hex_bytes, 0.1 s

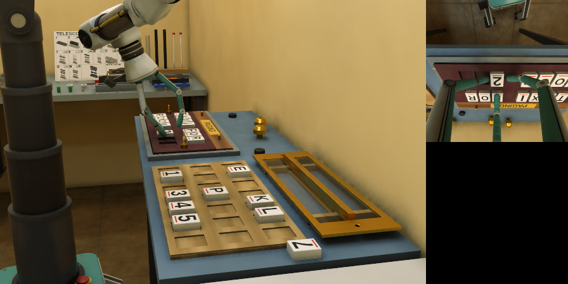R -120 324 1195, 38 92 7, 29 -19 94, 48, tips 0 -29 199, 29 16 199, -25 14 199. Base. Camera 360, 0 29 96, 100 0 0

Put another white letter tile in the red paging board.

7927887937D181E77DA998007DB80080580E7FA7E18107FD800800800
